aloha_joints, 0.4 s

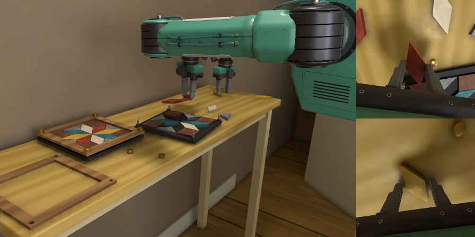R joints 88 48 -108 78 93 -71 39, 670 -380 881, 0 0 -100, -16 -99 0, 52. L joints 84 8 -93 76 -95 84 -33, 625 -54 936, 1 0 -100, -98 20 -1, 37. Torso joints 664. Base. Camera -171 976 1280, 60 -73 -33, -76 -64 4
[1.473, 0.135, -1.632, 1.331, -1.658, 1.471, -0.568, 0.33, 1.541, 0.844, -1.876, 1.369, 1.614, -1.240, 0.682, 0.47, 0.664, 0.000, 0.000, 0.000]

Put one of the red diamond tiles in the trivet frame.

[1.465, 0.358, -1.639, 1.622, -1.679, 1.476, -0.221, 0.00, 1.540, 0.844, -1.876, 1.368, 1.615, -1.240, 0.681, 0.47, 0.664, 0.000, 0.000, 0.000]
